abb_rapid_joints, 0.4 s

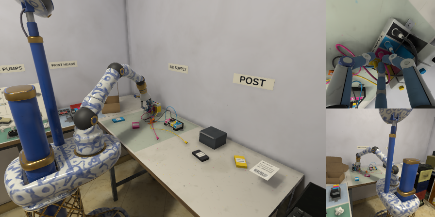R joints -31 49 2 68 -13 49 39, 625 308 63, 28 0 -96, 96 -1 28, 14, tips 0 -21 146, 9 8 146, -9 8 146. Torso joints 522. Base. Camera -145 -893 602, 57 74 -36, 79 -61 0
MoveAbsJ [-31.0,49.5,1.5,68.3,-12.5,48.9,39.2], vmax, fine, tool0;
g_MoveTo 14.2;
Set_thumb [0.0,-21.3,146.4];
Set_index [8.8,7.6,145.7];
Set_middle [-9.4,8.1,145.9];
Set_torso [521.6];
Set_base [0.0,0.0,0.0];

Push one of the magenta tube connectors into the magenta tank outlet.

MoveAbsJ [-30.5,50.3,1.9,67.6,-12.1,49.7,38.7], vmax, fine, tool0;
g_MoveTo 0.0;
Set_index [-2.7,3.7,139.8];
Set_middle [2.6,3.8,138.9];
Set_base [0.0,0.1,0.0];
